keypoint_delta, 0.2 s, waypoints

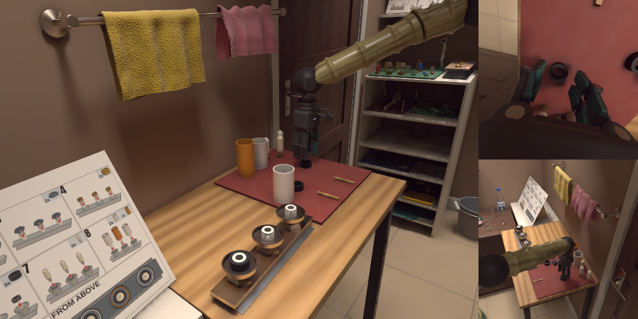R 201 418 974, 0 100 0, -70 1 -71, 54. Camera 1315, -2 41 91, 100 6 0

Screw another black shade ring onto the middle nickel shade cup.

R499515500
